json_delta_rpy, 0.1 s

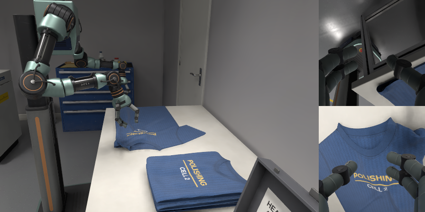R 350 -324 134, 35 -4 -94, -90 25 -35, 41, tips 0 -29 145, 12 28 146, -12 28 146. L 399 437 65, -2 -24 -97, 78 -61 14, 41, tips 0 30 145, 12 -28 146, -12 -28 147. Base. Camera 206 -1376 559, 25 92 -31, 97 -26 2

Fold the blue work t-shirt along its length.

{"right": {"position": {"x": 1.8, "y": -0.3, "z": -0.8}, "rotation": {"roll": 0.0, "pitch": 0.2, "yaw": 0.0}}, "left": {"position": {"x": 1.7, "y": -0.3, "z": -0.6}, "rotation": {"roll": 0.0, "pitch": 0.2, "yaw": 0.0}}, "base": {"forward": 23.5, "left": -2.7, "turn_left": 0.0}}
